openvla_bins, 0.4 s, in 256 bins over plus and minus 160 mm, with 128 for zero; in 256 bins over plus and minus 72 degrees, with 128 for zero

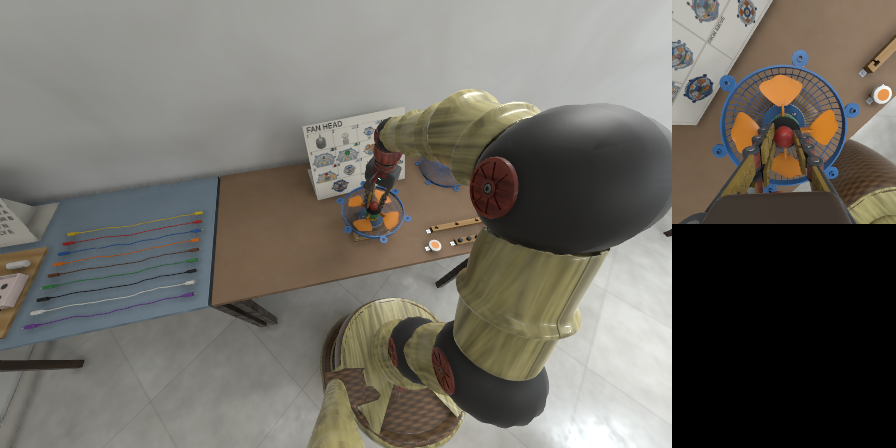R 136 -74 783, 0 51 86, 83 47 -28, 29. Base. Camera 791, 0 -51 -86

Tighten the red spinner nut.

128 128 128 127 168 195 0 128 128 128
